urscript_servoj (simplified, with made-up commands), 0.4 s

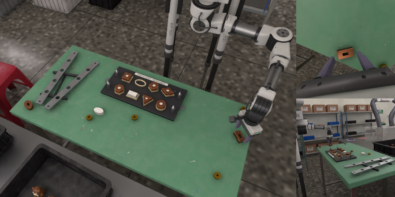R joints -77 94 97 98 -93 -83 43, 702 249 46, 0 0 -100, -90 -45 0, 69. Torso joints 614. Base. Camera 1272 -88 1023, -57 -10 -81, -18 98 0
servoj([-1.3426, 1.6376, 1.6932, 1.7120, -1.6186, -1.4413, 0.7466])
rq_move(96)
set_torso([0.614])
set_base([0.000, 0.000, 0.0000])

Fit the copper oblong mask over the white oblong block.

servoj([-1.3403, 1.6266, 1.7031, 1.7119, -1.6038, -1.4318, 0.7417])
